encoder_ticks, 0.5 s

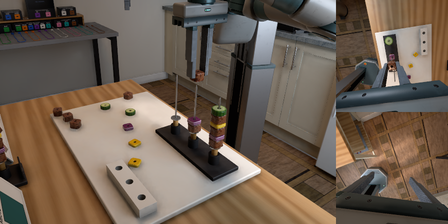R joints -19 128 24 123 -58 72 -130, 450 -368 294, 0 0 -100, -14 -99 0, 128. L joints 101 96 -79 112 -82 111 -52, 365 606 254, 0 0 -100, 94 35 0, 30. Torso joints 723. Base. Camera 591 1272 496, -20 -87 -46, -98 21 1
1833,3506,2327,3444,1385,2870,569,128,3195,3142,1149,3328,1111,3307,1457,30,723,0,0,2048

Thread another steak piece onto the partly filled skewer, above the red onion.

1835,3507,2328,3442,1388,2873,567,128,3183,3156,1110,3342,1093,3258,1452,27,721,0,0,2048
